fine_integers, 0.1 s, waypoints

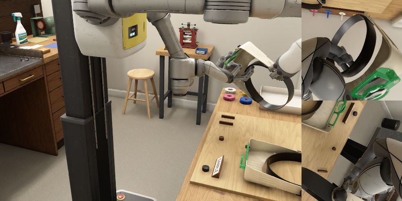R 627 2 1148, -33 75 -57, -57 -64 -51, 0, tips 17 43 134, 18 56 136, 7 47 74, -11 45 66. L 504 111 1151, 65 61 46, -73 34 59, 66, tips 12 -9 134, 26 -90 135, 7 -92 136, -11 -47 60. Base. Camera 571 -1009 1466, -33 85 -40, 93 36 0
62723,177,114760,-22062,5408,7308,0,1729,4315,13450,1792,5559,13556,657,4728,7413,-1070,4467,6568,50405,11120,115105,-132,11947,13152,6615,1170,-864,13406,2587,-8959,13516,722,-9237,13552,-1071,-4696,6034,0,0,0

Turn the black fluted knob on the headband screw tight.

62723,67,114748,-21950,5989,7624,20,1761,4777,13289,1863,5012,13387,657,4768,7412,-1068,4424,6599,50308,11010,115161,-139,11966,13090,5218,1875,-5590,12202,2315,-6388,13030,603,-6877,13009,-1070,-4702,6032,56,-72,5
